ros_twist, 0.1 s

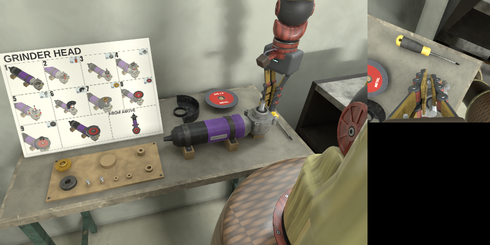R 443 -226 898, 1 0 -100, -97 -26 -1, 7. Camera -31 256 1345, 71 -29 -64, -39 -92 -2

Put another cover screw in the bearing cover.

twist: {linear: {x: 0.000, y: 0.000, z: 0.000}, angular: {x: 0.00, y: 0.00, z: -0.04}}
gripper: {position: 0.022}
